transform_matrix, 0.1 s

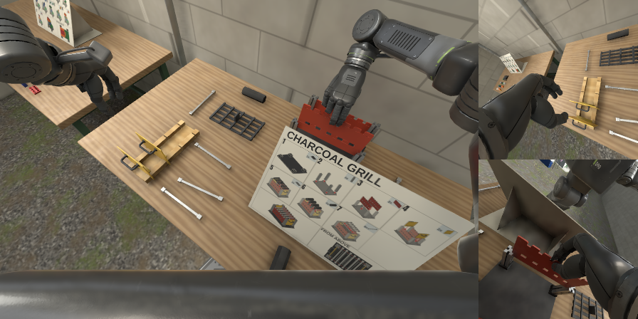R 474 -276 1005, -11 0 -99, -84 54 9, 0, tips 15 40 124, 23 53 125, 7 53 125, -10 43 56, -22 42 51. L 440 301 1103, 0 0 -100, -100 -9 0, 40, tips 15 -19 124, 23 -74 125, 6 -74 125, -10 -40 66, -22 -39 59. Base. Head 0 58. Camera 62 1 1457, 53 0 -85, 0 -100 0
right matrix: -0.536 -0.837 -0.106 0.474 -0.842 0.539 0.000 -0.276 0.057 0.090 -0.994 1.005; gripper: 0.000; thumb: 0.015 0.040 0.124; index: 0.023 0.053 0.125; middle: 0.007 0.053 0.125; ring: -0.010 0.043 0.056; little: -0.022 0.042 0.051
left matrix: 0.089 -0.996 0.000 0.440 -0.996 -0.089 -0.002 0.301 0.002 0.001 -1.000 1.103; gripper: 0.040; thumb: 0.015 -0.019 0.124; index: 0.023 -0.074 0.125; middle: 0.006 -0.074 0.125; ring: -0.010 -0.040 0.066; little: -0.022 -0.039 0.059
base: 0.000 0.000 0.000
head: 0.001 1.013

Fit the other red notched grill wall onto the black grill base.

right matrix: -0.536 -0.838 -0.106 0.475 -0.843 0.539 0.000 -0.276 0.057 0.089 -0.994 0.978; thumb: 0.016 0.057 0.118; index: 0.022 0.045 0.122; middle: 0.006 0.045 0.121; little: -0.021 0.041 0.052
left matrix: 0.089 -0.996 0.000 0.440 -0.996 -0.089 -0.002 0.301 0.002 0.000 -1.000 1.103; thumb: 0.015 -0.020 0.124; little: -0.021 -0.039 0.058
